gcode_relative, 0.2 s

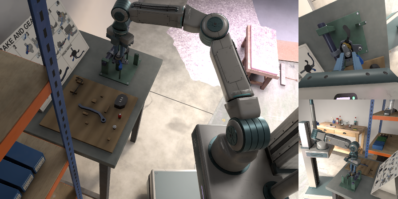R 484 -468 969, 0 0 -100, -81 59 0, 21. Base. Camera 512 424 1861, -14 -58 -80, -99 4 14

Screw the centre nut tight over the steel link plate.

G91 G1 X0.3 Y0.7 Z-0.4 A-0.1 B0.1 C25.2 S21.1
